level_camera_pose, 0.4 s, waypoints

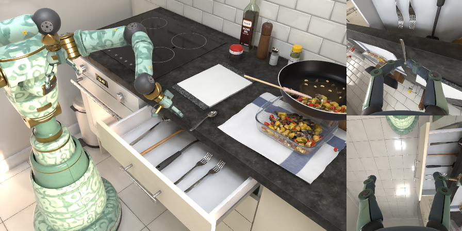R -325 496 754, 0 100 0, 74 0 68, 83, tips 0 -50 96, 0 49 97. L 14 705 830, 68 73 -7, -40 45 80, 3, tips 0 9 94, 0 -5 93. Camera 907, -1 65 76, 100 2 0
R419624439500600500574500568083t500500500i500500500 L504676458568573493460545580003t500500500i500500500

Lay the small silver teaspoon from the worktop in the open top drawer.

R419624438 L528675473551586499479514597020t500507502i500490504
